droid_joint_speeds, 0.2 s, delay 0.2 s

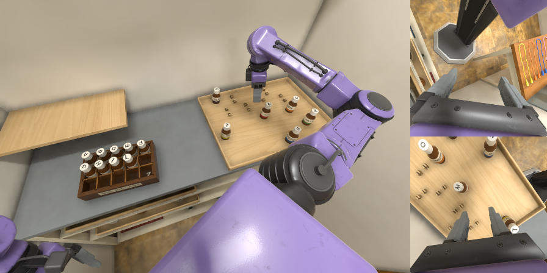R joints 109 104 81 106 -43 -140 20, 331 -569 184, -16 -10 -98, -57 82 1, 46. L joints 167 0 10 139 22 -68 66, 239 200 165, -50 0 -86, -54 77 32, 94. Torso joints 735. Base. Head -44 55. Camera 102 -50 640, 41 -40 -82, -69 -72 0

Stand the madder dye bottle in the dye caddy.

[0.13, 0.07, -0.34, -0.34, -0.50, 0.50, -0.68, 0.51, 0.00, 0.00, 0.00, 0.00, 0.00, 0.00, 0.00, 0.00, 0.000, 0.000, 0.000, 0.00, 0.00, 0.00]
